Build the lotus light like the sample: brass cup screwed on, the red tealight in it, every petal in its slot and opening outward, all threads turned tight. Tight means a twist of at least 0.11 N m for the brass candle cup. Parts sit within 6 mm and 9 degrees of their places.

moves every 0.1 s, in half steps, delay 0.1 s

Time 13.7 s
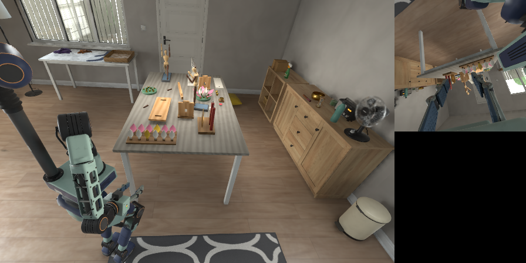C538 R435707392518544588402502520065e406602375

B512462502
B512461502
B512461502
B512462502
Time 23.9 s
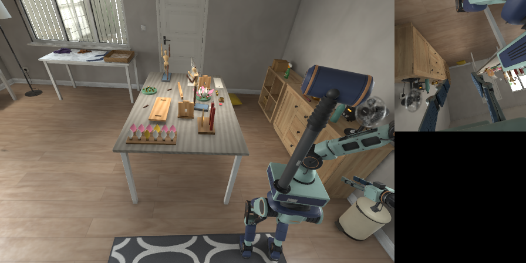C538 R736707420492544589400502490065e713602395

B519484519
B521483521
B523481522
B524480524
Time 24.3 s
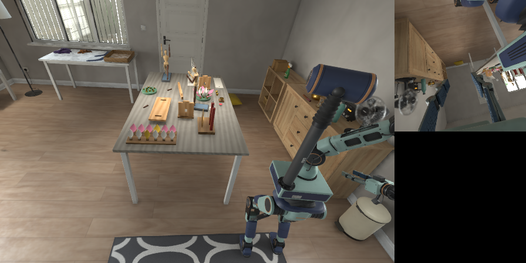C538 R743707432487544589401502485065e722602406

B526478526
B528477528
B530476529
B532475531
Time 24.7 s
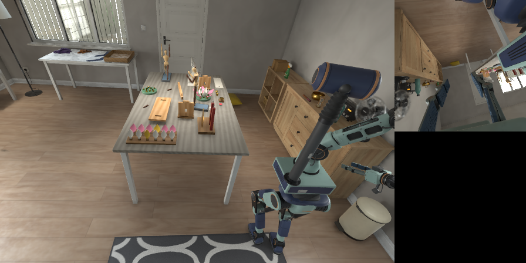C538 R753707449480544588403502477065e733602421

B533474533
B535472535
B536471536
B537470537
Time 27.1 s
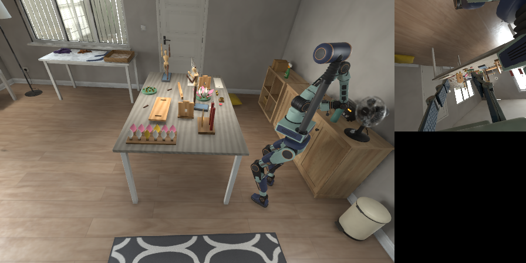C538 R765707632424544547448502415065e771602599

B548463547
B548463547
B546464545
B545465544
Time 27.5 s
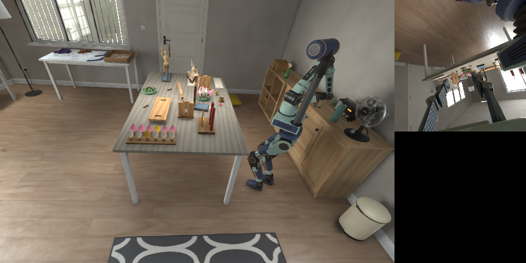C538 R751707664418544536461502408065e762602632

B545465544
B544466543
B543466543
B541467541
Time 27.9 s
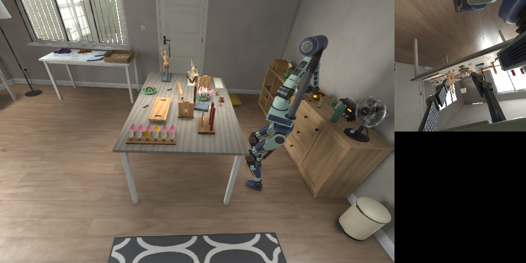C538 R734707692413544524474502403065e750602662

B541467540
B540468539
B539469538
B537471537
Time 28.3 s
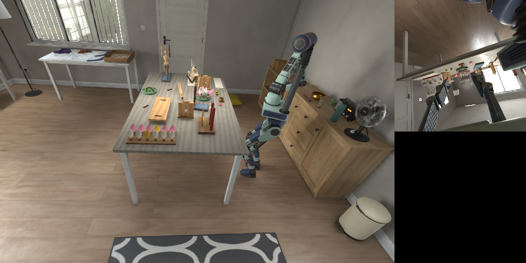C538 R716707716411544513486502401065e735602687

B536472536
B534472534
B533473533
B531475531
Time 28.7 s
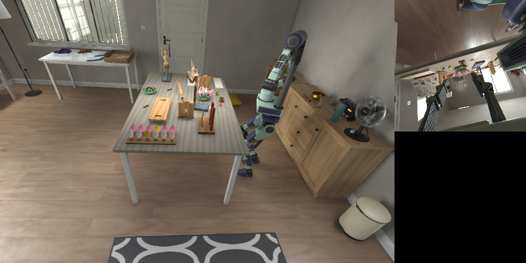C538 R697707734410544503497502400065e719602708

B530477529
B527478527
B525479526
B524480524
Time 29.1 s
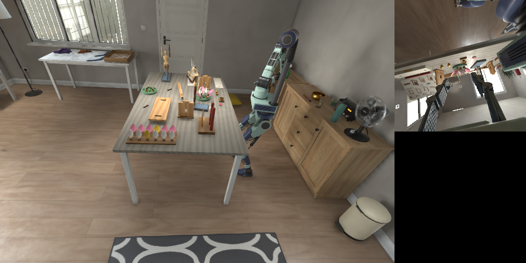C538 R680707748410544495506502400065e704602724

B522482522
B520483520
B519485518
B517487516
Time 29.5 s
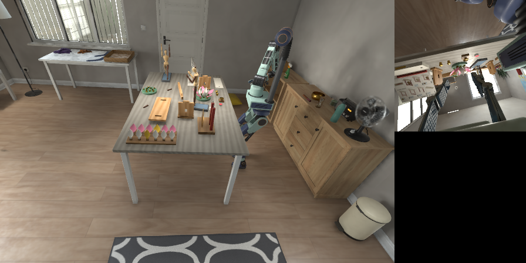C538 R667707757411544489513502401065e692602735

B514488514
B512490512
B510491511
B508493509
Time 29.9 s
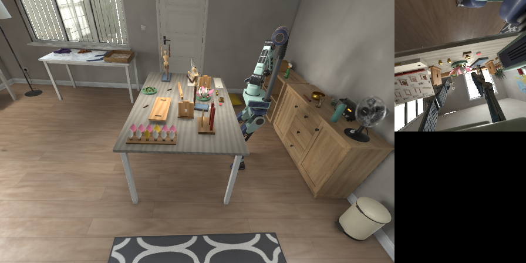C538 R657707763411544485518502402065e684602742

B506495506
B504497504
hold
hold
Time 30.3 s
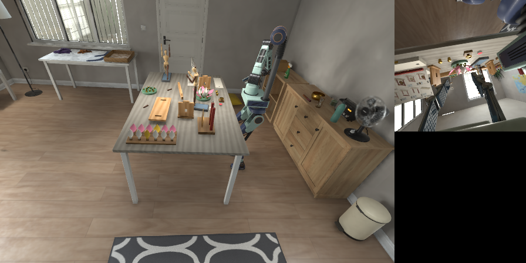C538 R653707765412544483520502402065e680602745

R498500498
R487502492500494498500
R474504482501488496500
R451510462501478492500
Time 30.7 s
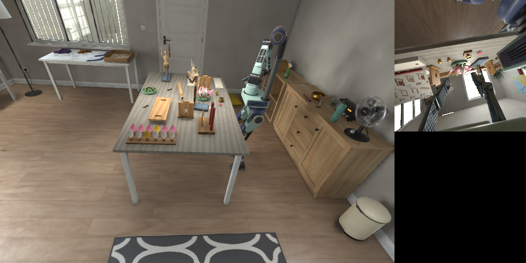C538 R652707764412544482521502402065e679601744

R430514445504466488500
R411516434506458487500
R404516426506454487500
R404518426506454485500
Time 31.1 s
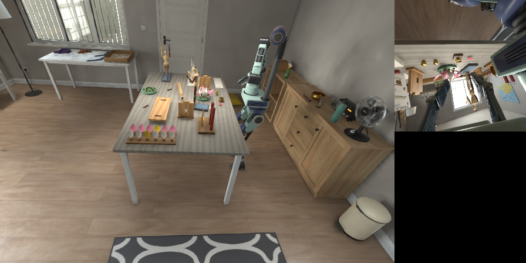C538 R637710753423551463544502410065e669597742

R402518426508454485500
R399518424510454487500
R401516424512454490500
R402516428513456492500e445490475
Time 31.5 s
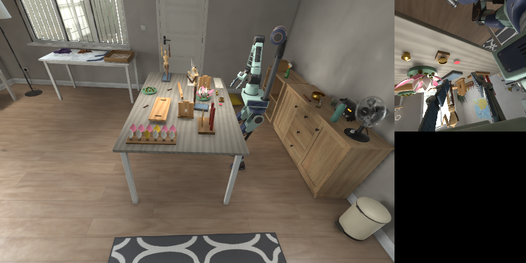C538 R615714736446562443573500432065e653592737

R400518428513456492500
R402520428513456494500
R404526428513456494500
R414544438513462496500
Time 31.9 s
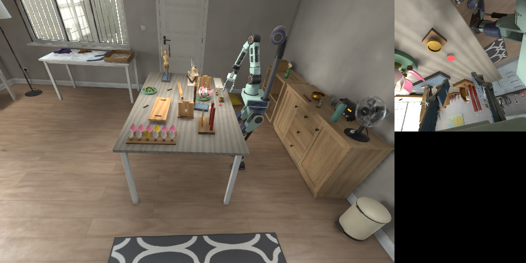C538 R594718719473571435592500461065e640591732

R429564450510470500500
R454582469506482501500
R476584486504492501500
R490564496
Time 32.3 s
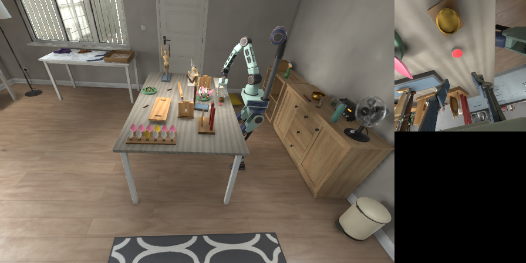C538 R579731708491576436599499485065e623599738

R498536502
R502518502
R500508502
R500504502
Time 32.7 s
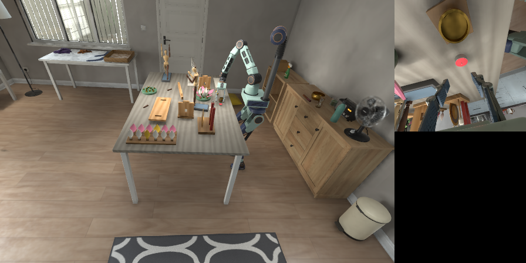C538 R578741707491576436599500486065e617606745

R500502502
R500502500
hold
hold
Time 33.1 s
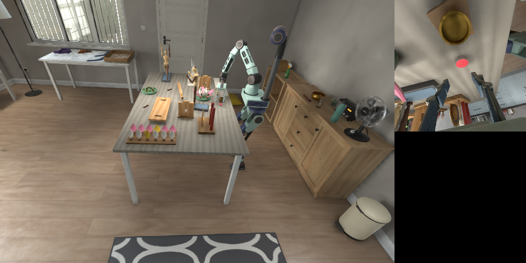C538 R578742707491577436599500486065e617607745

hold
R508508503
R513516506
R521530509e504522529
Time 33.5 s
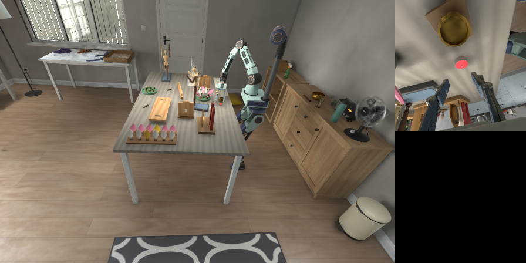C538 R579743708491577436599500486065e617607745

R523540510
R515536506
R506524503500500500467
R502512500
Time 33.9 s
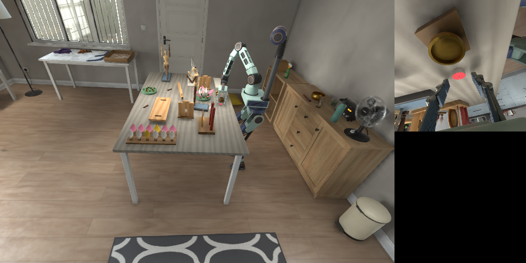C538 R583750709491576436599500486065e617613752

R500506500
hold
R500502500
hold
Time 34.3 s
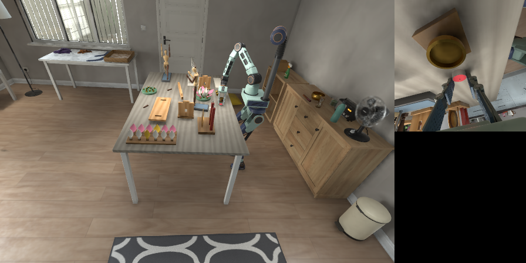C538 R583752709491576436599500485037e616614753

hold
R500490500500500500495
R500476500
R500450500
R500428500
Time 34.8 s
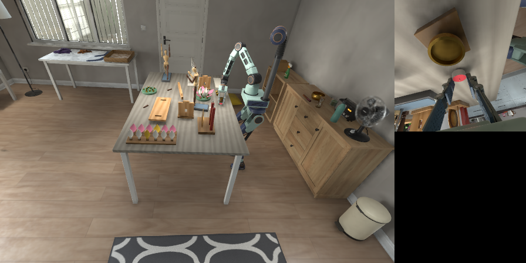C538 R583749709490576436599500485036e617612751

R500408500
R498398498
R494394499
R483394503498504500500
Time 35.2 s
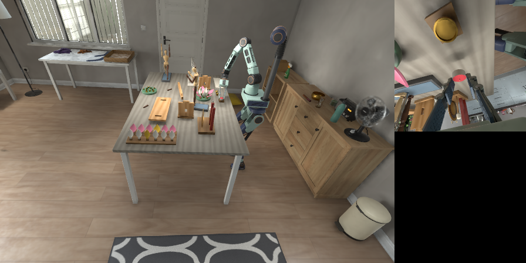C538 R583730709490577437599500485036e625598737

R458406510498512500500
R430420518498518500500
R403444527498526500500
R384468531498532502500
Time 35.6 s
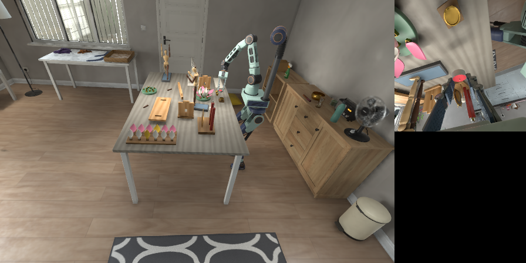C538 R574710712486577438597500478036e632589723

R378484532498534502500e472518526
R375488533500534502500e469520528
R375490533500536502500
R373494533500536502500
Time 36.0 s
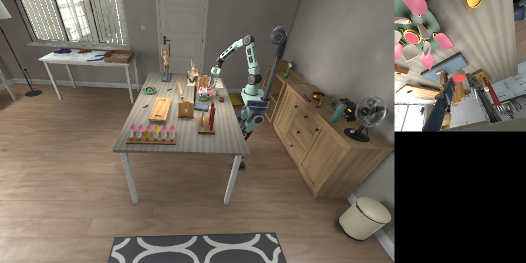C538 R549704718472577442590499456036e626592727

R372498531502536502500
R374504527502536502500
R375508523500538502500
R373514523500538502500
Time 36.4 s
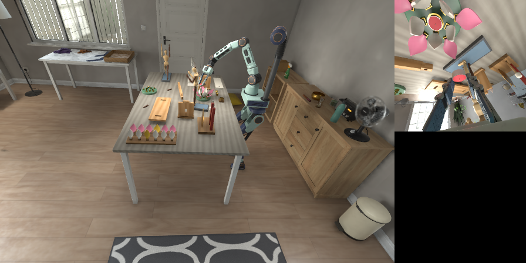C538 R522704724459577451575499434036e616598730

R373520521502536502500
R374526519502536502500
R376530515502536502500
R379534512502536502500
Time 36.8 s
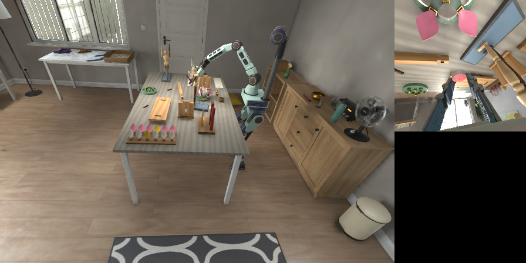C538 R494708729447577464555499417036e601607729

R377538511502536502500
R379540510502534502500
R383548508501534504500
R392558507501532504500
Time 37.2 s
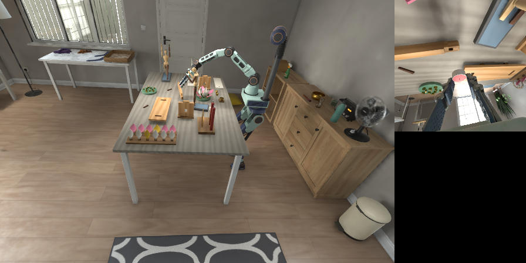C538 R468715731440577478533499405036e584621722

R416572507502526502500
R439586505502518502500
R463590502502512502500
R484582501
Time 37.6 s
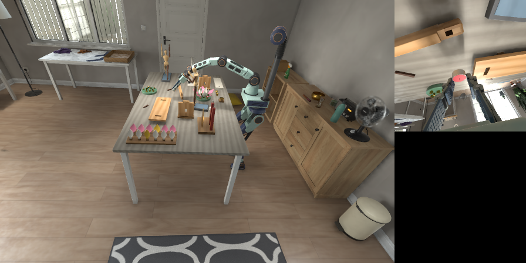C538 R449730733437577490514499401036e571642714

R496558501
R500534500
R500514500
R500508500
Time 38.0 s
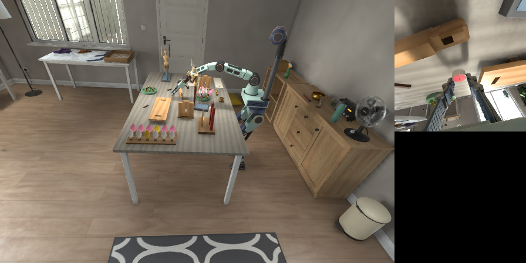C538 R447743733436577492512500401036e568652715

R500504500
R500502500
hold
hold
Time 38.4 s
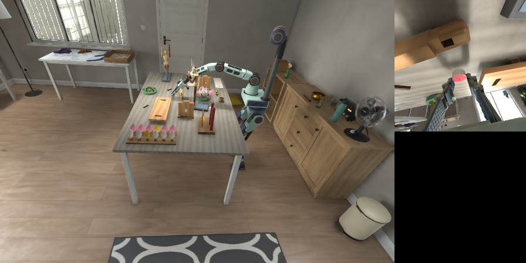C538 R447744733436577492512500401036e568653715

hold
R502510500
R500520500
R498530502500500498500
R498532502
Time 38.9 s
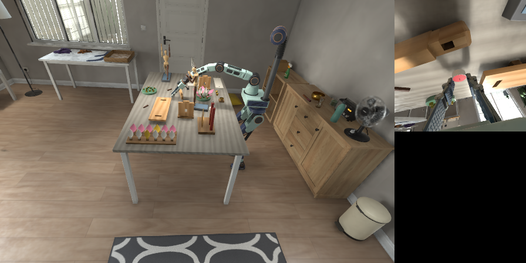C538 R447746733436577492512500401036e567654715

R500526500
R500516500
R500508500
R500504500
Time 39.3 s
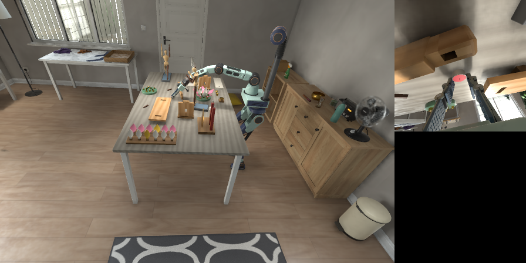C538 R447752733437577492512500401036e567659715

hold
R502504500
hold
hold
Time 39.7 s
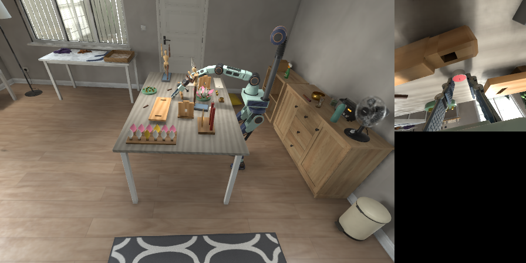C538 R447752733437577493512500401036e567659715

R500504500500500498518
hold
hold
hold
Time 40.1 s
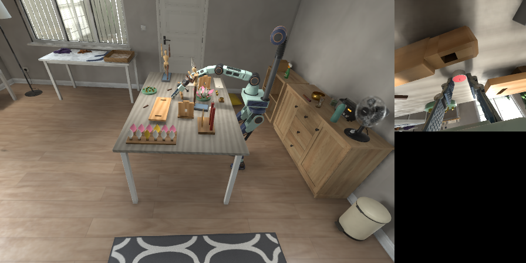C538 R447753733437578492512500401043e567660715

hold
hold
R500492500
R500480500
R500456500
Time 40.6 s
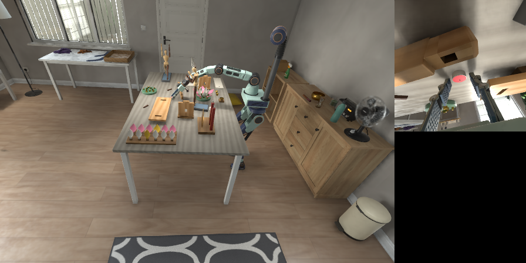C538 R447752733437578493512500401054e567659715

R500430500
R504410499500498500500
R510402500500494498500
R528406500501482494500
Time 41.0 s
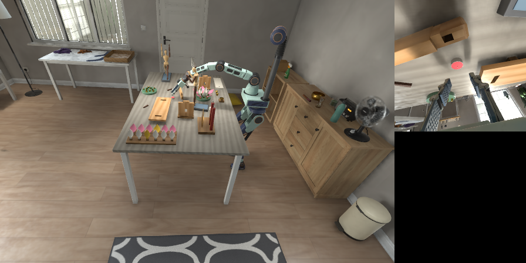C538 R447738733437577492512500401054e568649714

R553408500501466492500
R579428500502450488504
R599446499504436486500
R613464499506428485507
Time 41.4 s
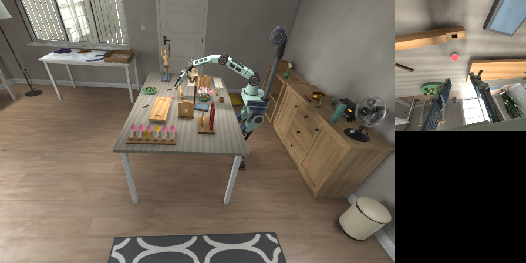C538 R458719733445581480535501406054e575634719

R620470498508422485500
R622474499512422486500
R619474500514422488500
R621476501514422488504e526470512
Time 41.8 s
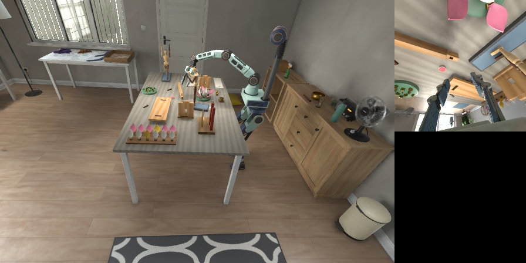C538 R483711733470587462580501439061e583626726

R623480501516420490500
R623484501515420494500
R624488499517422497500
R623492501516422499504
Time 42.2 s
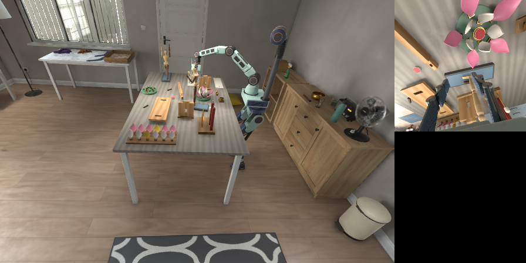C538 R510706733497593463600501494065e590616726

R625498501516418500500
R623506503516418504500
R619512500515420506500
R620520498515420508500
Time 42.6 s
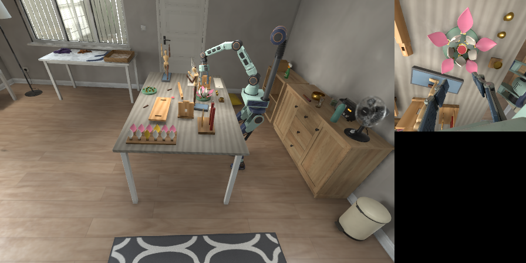C538 R537706733511597478586501551069e604601720

R620526498513422510500
R615530500508424511500
R613534499506424513500
R608544497506428513500
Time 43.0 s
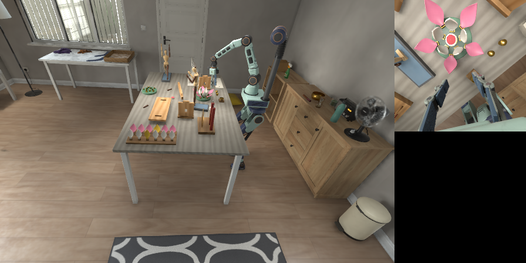C538 R563711733510599495542501591069e622589713

R596556497504438511500
R575570498501450508500
R547578499499468504500
R524566500500484502500
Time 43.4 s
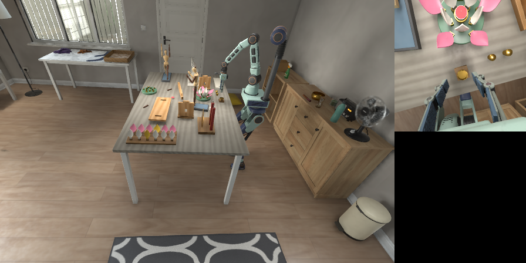C538 R584723733501600500496500600069e633585709

R510542500500494500500
R504520501
R500510500
R498506500
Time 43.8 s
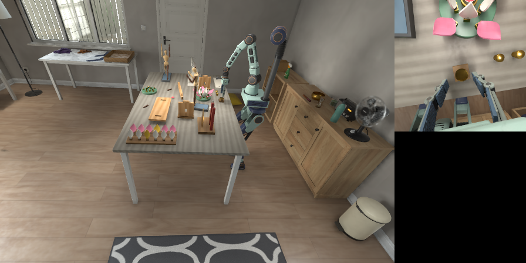C538 R587734733500600500488500599069e627588715

R498504500
hold
hold
hold
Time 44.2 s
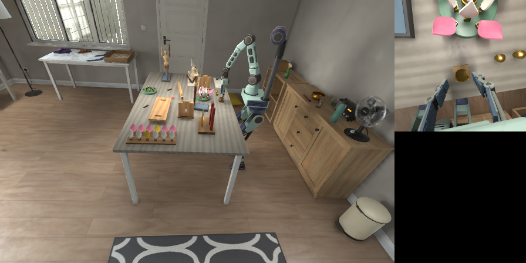C538 R587735733500600500488500599069e626588715

hold
R502508500
R502516502
R501528504
R501540504
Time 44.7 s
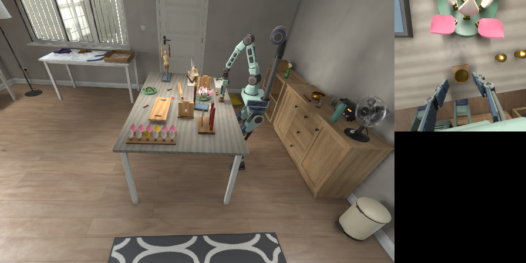C538 R587737733500600500488500599069e625589716

R501546504
R503542505
R502528502
R502516500500500500467
